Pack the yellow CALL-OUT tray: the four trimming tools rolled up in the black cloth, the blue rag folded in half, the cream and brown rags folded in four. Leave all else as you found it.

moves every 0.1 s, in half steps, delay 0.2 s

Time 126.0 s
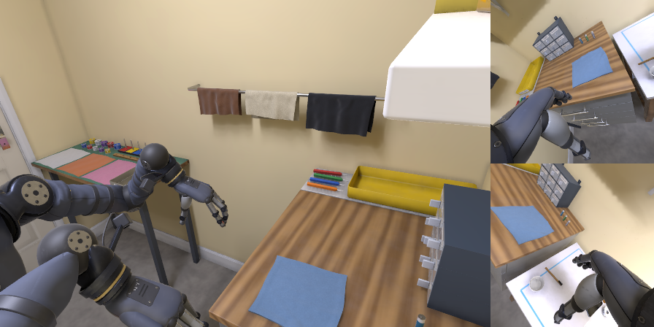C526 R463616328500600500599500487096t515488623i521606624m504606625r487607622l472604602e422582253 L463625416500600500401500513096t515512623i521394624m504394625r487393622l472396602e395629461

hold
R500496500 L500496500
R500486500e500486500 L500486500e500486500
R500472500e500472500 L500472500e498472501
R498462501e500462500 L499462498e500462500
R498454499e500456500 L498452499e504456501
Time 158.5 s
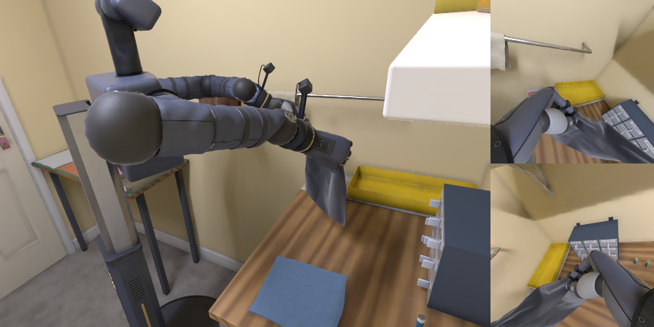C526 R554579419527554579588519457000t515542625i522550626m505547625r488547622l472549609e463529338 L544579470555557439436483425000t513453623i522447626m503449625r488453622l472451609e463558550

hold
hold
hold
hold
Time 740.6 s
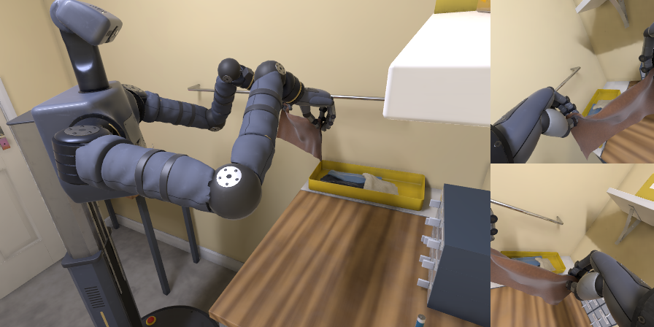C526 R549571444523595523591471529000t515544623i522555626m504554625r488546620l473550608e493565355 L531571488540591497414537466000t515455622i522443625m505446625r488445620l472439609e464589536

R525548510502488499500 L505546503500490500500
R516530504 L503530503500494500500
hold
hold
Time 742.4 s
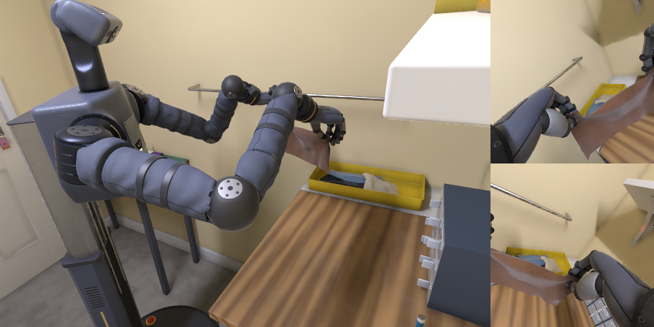C526 R555582446520595525588471537000t515544623i522555626m504554625r488546620l473550608e492571355 L532582489541591500417537459000t515455622i522443625m505446625r488445620l472439609e460600531

Le490544422
Le490536422
L500500500e493522448
hold
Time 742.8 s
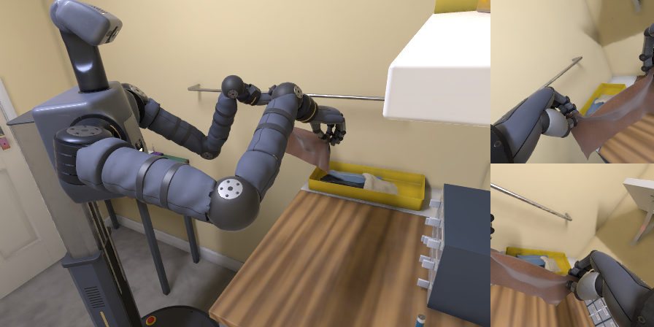C526 R555582446520595525588471537000t515544623i522555626m504554625r488546620l473550608e492571355 L532582489541591500417537459000t515455622i522443625m505446625r488445620l472439609e458611515

hold
hold
R502502501500498500500 L501502502
R512516507500492500500 L501516502498494501500e493504514
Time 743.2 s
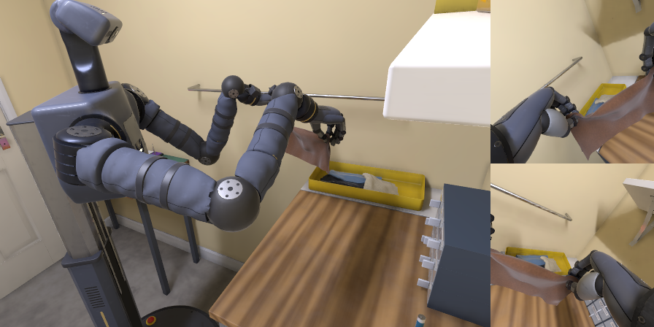C526 R555582446520595526588471537000t515544623i522555626m504554625r488546620l473550608e492571355 L533582489541591500417537459000t515455622i522443625m505446625r488445620l472439609e458613508

R524532512498486501500 L502534501499490502500e488506526
R531538517498484501500 L502542501499488502500e487504530
R532538519500484500500 L503542503499488502500e489504528
R530538519500484500500 L502540501499488502500e488508516
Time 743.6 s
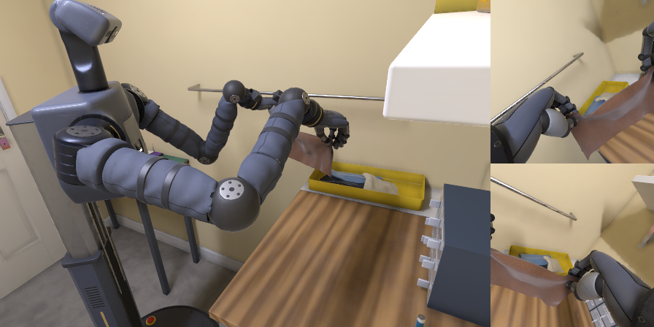C526 R559587448518595526585472544000t515544623i522555626m504554625r488546620l473550608e492573356 L533587490540592501419536454000t515455622i522443625m505446625r488445620l472439609e456614511

R527540516500486500500 L502540499498488501500
R525540516500486500500 L501540498498488501500
R523540519500484500500 L499540498501488502500
R524538521500484500500 L500540500499488502500
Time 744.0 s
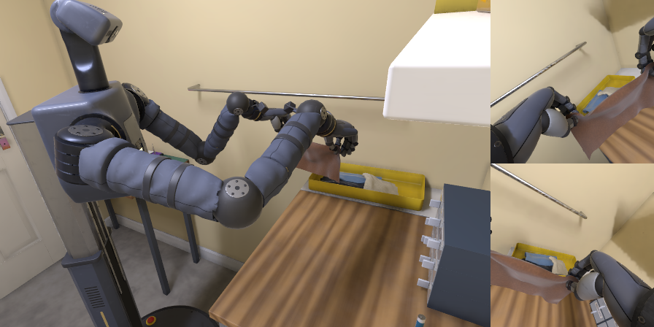C526 R565595452514595528580473554000t515544623i522555626m504554625r488546620l473550608e493575361 L533596490539592504423535446000t515455622i522443625m505446625r488445620l472439609e453616514

R522540521500484500500 L502540499499488502500
R520542522499484498500 L499542498499490502500
R520542520499484498500 L499540498499490502500
R520542520500486500500 L499540496499488502500
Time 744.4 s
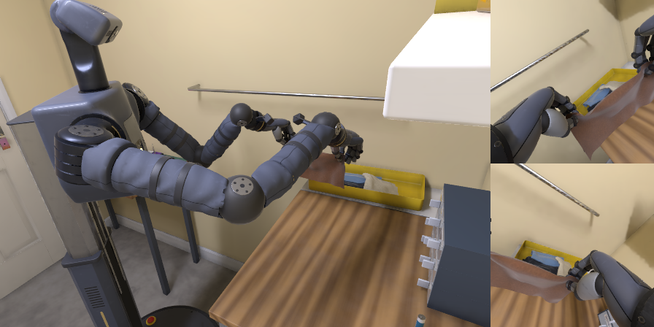C526 R570604457510595529572473564000t515544623i522555626m504555625r488546620l473550608e494578368 L534605490537593506428533439000t515455622i523443625m505446625r488445620l472439609e450619512

R520542520500486500500 L498540494498488501500
R518542520500484500500 L498540494498488501500e490510492
R515540519500484500500 L499538496501490502500
R509526512 L498522499501494502500
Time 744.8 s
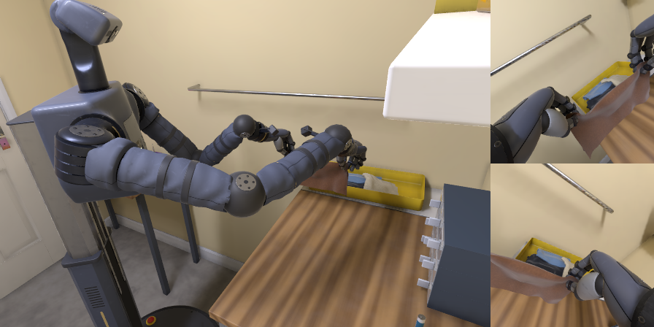C526 R574614461507595530564473572000t515544623i522555626m504555625r488546620l473550608e495581377 L533614489535593508433531433000t515455622i523443625m505446625r488445620l472439609e447622509

R503508505499498498500 L498508499
hold
hold
hold
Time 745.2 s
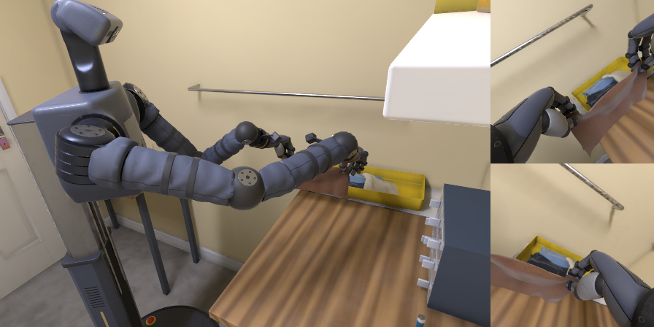C526 R576619463505595530560473575000t515544623i522555626m504555625r488546620l473550608e495582385 L533618489534594509435530430000t515455622i523443625m505446625r488445620l472439609e446624508

R500500500
hold
hold
hold
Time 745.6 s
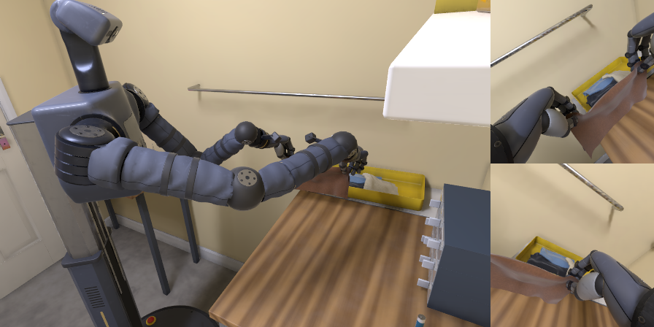C526 R576618463506595530560473575000t515544623i522555626m504555625r488546620l473550608e495582385 L533618489534594509435530430000t515455622i523443625m505446625r488445620l472439609e446624508

hold
hold
hold
R500512500 L502512499
R501524498 L502524499
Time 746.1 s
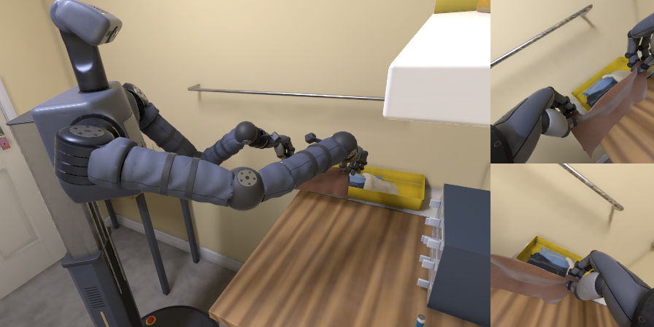C526 R576618463506595530560473575000t515544623i522555626m504555625r488546620l473550608e495582385 L533618489534594509435530430000t515455622i523443625m505446625r488445620l472439609e446624508

R501530498502498499500 L502530499498498501500
R501528498 L503528497
R501526498 L501526498
R501522498 L499524498
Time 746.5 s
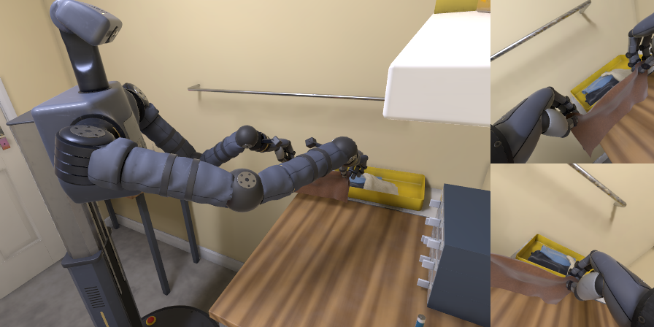C526 R576622463505595531560472575000t515544623i522555626m504555625r488546620l473550608e495584386 L533623488534594509436530430000t515455622i523443625m505446625r488445620l472439609e444625508

R499522498501498498500 L499522498499498502500
R499522498 L499520496
R496520493 L496518493500500500500
R493518487502500499500 L493518489501500498500
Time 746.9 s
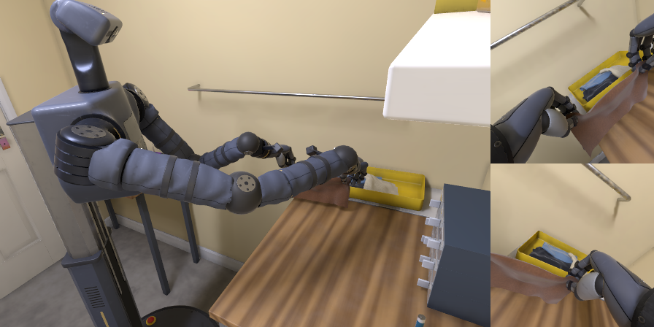C526 R576628463506595531559471576000t515544623i522555626m504555625r488546620l473550608e494586387 L534628488533594509436529429000t515455622i523443625m505446625r488445620l472439609e442626507

R489516482 L490516484
R488514478 L488514478502500499500
R488512478501500498500e493512465 L488512476502500499500
R488512478 L486512479501500498500
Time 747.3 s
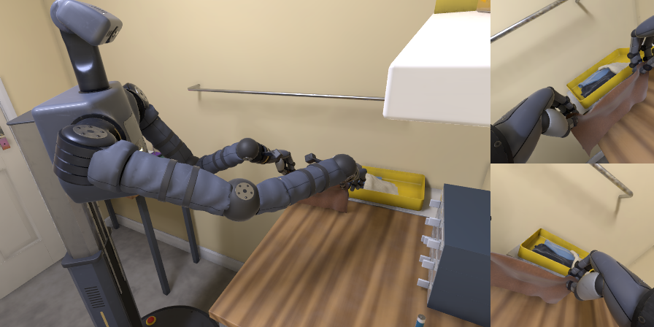C526 R575632460506594532558470576000t515544623i522555626m504555625r488546620l473550608e492590384 L532632486533594509436529429000t515455622i523443625m505446625r488445620l472439609e440628506

R486510479504502499500 L486510479
R486508479 L488508478501500498500e497502495
R486508479502500499500 L486508479503498497500
R486506479503500497500 L487508481
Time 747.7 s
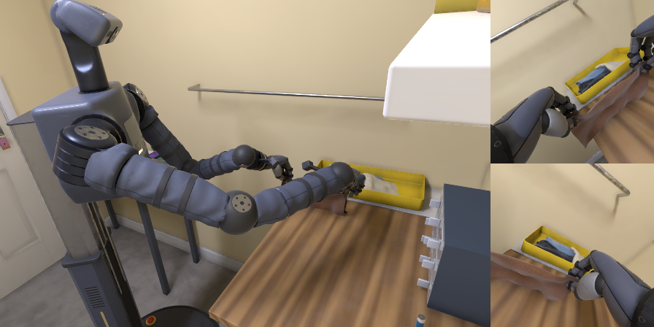C526 R573635456508594534558468575000t515544623i522555626m504555625r488546620l473550608e490593377 L530635481534593510437531429000t515455622i523443625m505446625r488445620l472439609e438629504

R486510479 L488510478501500498500
R488510478504500499500 L488510478503500497500
R489510480504500499500 L487510481503500497500
R489512480503500497500 L487512481503498497500
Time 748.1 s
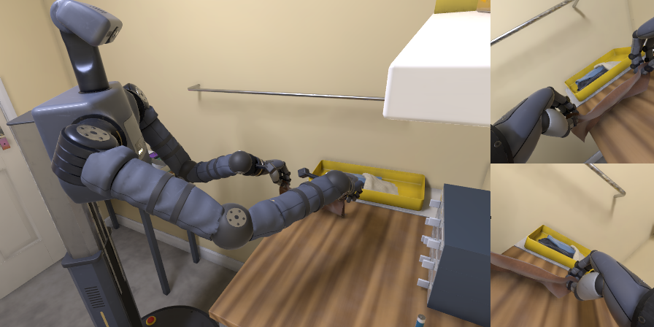C526 R570637451509593535558466574000t515544623i522555626m504555625r488546620l473550608e488596370 L527637476536592512438534429000t515455622i523443625m505446625r488445620l472439609e437630502

R487514483505500497500 L489514480503498497500
R489514480505500497500 L489514480503500497500
R489514480503500497500 L489514480503500497500
R489514482503502497500 L489514482503500497500
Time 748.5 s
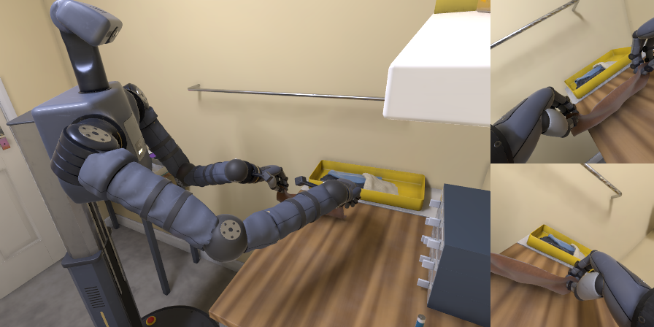C526 R567639447511592538558463573000t515544623i522555625m504555625r488546620l473550608e484599365 L524639472538591515439537430000t515455622i523443625m505446625r488445620l472439609e435631500

R493510489 L493508489
hold
hold
hold
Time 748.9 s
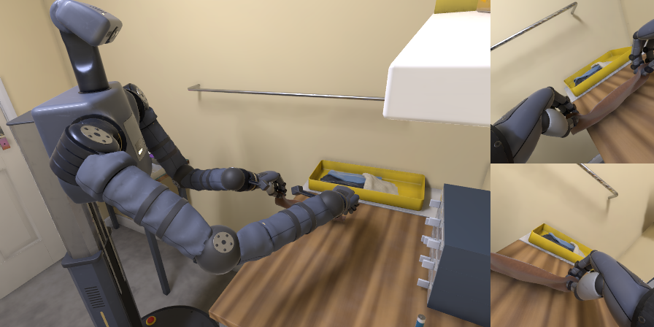C526 R565642443513591540557460571000t515544623i522555625m504555625r488546620l473550608e481602362 L522642468540590517440540431000t515455622i523443625m505446625r488445620l472439609e433632498

R500500500
hold
L499502502
L499502502
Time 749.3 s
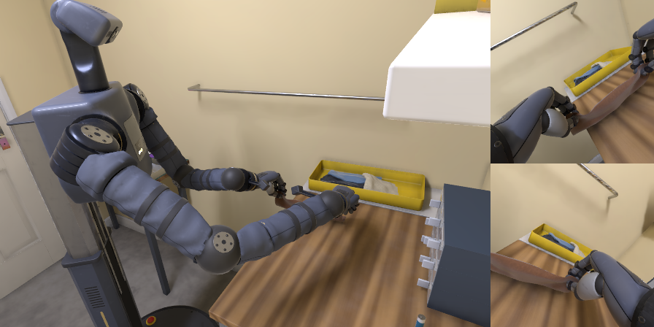C526 R565642443513591540558460571000t515544623i522555625m504555625r488546620l473550608e481602362 L523642468540590517440540431000t515455622i523443625m505446625r488445620l472439609e433632498

hold
hold
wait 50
R496506493501500498500 L496506493501498498500
R492514484503500497500 L492512484503498495500
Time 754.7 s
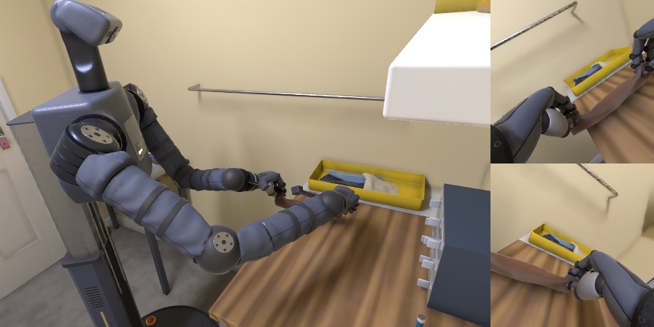C526 R565642443513591540558460571000t515544623i522555625m504555625r488546620l473550608e481602362 L522642469540590517440540431000t515455622i523443625m505446625r488445620l472439609e433632498

R491516480505500497500 L491514480
R491514480505500497500 L491514480503500497500
R489514482505500497500 L491516482505498497500e501498498
R490516484503502497500 L489516482505498495500e507496502
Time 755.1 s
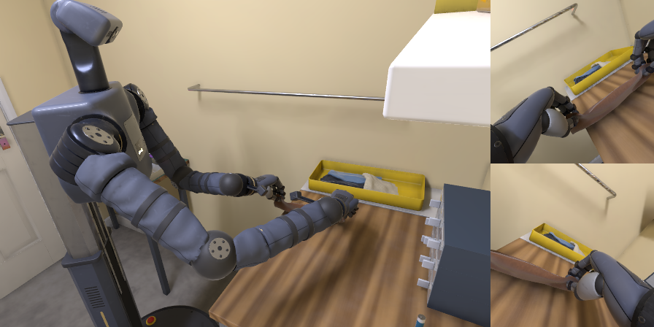C526 R564644440515589542557457570000t515544623i522555625m504555625r488546620l473550608e479604360 L521644466542589519441542431000t515455622i523443625m505446625r488445620l472439609e432632496

R492516484503502497500 L492514484503500495500e507496502
R489516482505500497500 L490514484503500497500m500506497e506498498
R489516482505500497500 L489514482503498497500e507496496
R489514482 L489514480503500497500e507496496
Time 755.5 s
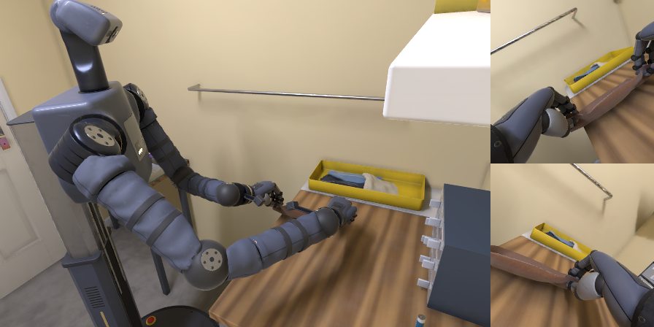C526 R562647437517588545556454568000t515544623i522555625m504555625r488546620l473550608e475608357 L519648462545587522443546432000t515455622i523443625m505446625r488445620l472439609e433632496

R489514482504500499500 L489514482503500497500e507496496
R488516485505500497500 L490514484503498497500e507498496
R490514484 L490514484503498497500e509496494
R490512484503502497500 L490514484503500497500e507496494
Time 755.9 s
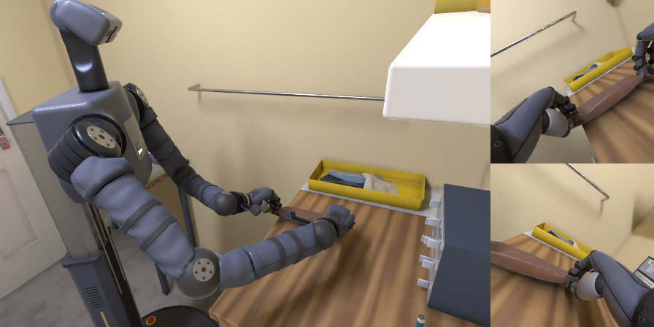C526 R560651433519586548556450567000t515544623i522555625m504555625r488546620l473550608e471611355 L517651458547585525445550433000t515454622i522443625m504446625r488445620l472439609e434631495

R493508489 L495508489
L499502496
hold
hold
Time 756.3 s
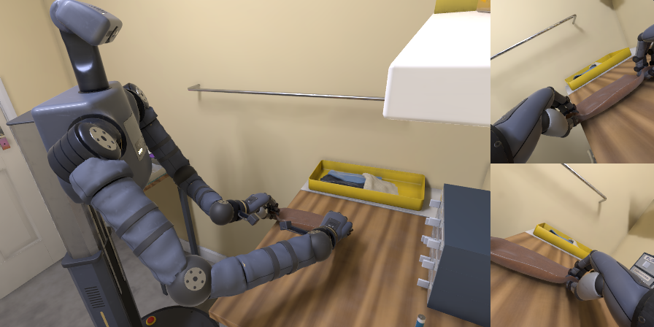C526 R558653430521584550555447565000t515544623i522555625m504555625r488546620l473550608e467614354 L515653455548583527447552434000t515454622i522443625m504446625r488445620l472439609e435630494

hold
hold
hold
R499500502
hold
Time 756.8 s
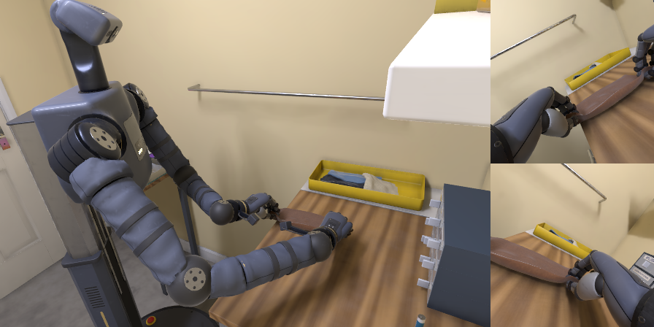C526 R558654430521584550555447565000t515544623i522555625m504555625r488546620l473550608e467614354 L515653455548583527447552434000t515454622i522443625m504446625r488445620l472439609e435630494

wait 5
R502498501 L501500502
R503496503t503518492i498488495m500494498r500503500l500502501 L501498504t502485493i498512495m500504498e513494509
R503496503t501505498i499496498m500499499r500508501l499506501 L503496503t501497499i498506498m500500499r500498501e518492512
R503496503t501493501i499502500m500503500r500512501l499508501 L503496505t500509502i499499500m500495501r499495501l500499500e515492511
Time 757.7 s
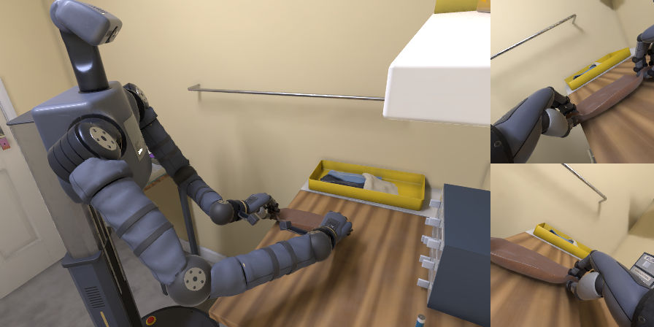C526 R558653430521584550555447565000t515544623i522555625m504555625r488546620l473550608e467614354 L515653455548583527446552434000t515454622i522443625m504446625r488445620l472439609e435630494

R503496503t501488501i500506500m500507500l500508500 L503498503t500514502i499496500m500493501r499493501l500497500e508496506
R503496505t501490501i500504500m500505500r500506501l500506500 L503496503t500513502r500496501l500498500e505498503
Rt500491501i500507500m500506500r500507500l500507500 L503496503t500510501i500494500m500494500r500495500l500496500
R503496503t500496500i500504500l500506500 L503496503t500504500
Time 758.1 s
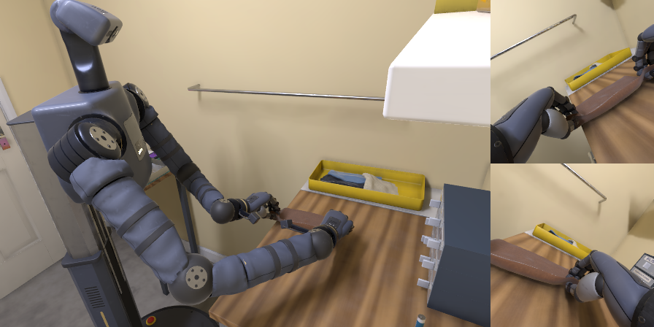C526 R559653431521584550555447565005t515538624i521557625m504558625r488557621l472558609e468613354 L516653456548583527447552434005t515462623i521442625m504441625r487440621l473438609e438629496

R503496503t500495500i500506500m500505500r500507500l500507500 L503498503t500504500i500496500m500496500r500495500l500495500
L501498502i500497500m500497500
R497498495 L495498495
R490498486m500501500 L490498486500502500500r500499500l500499500e508496500
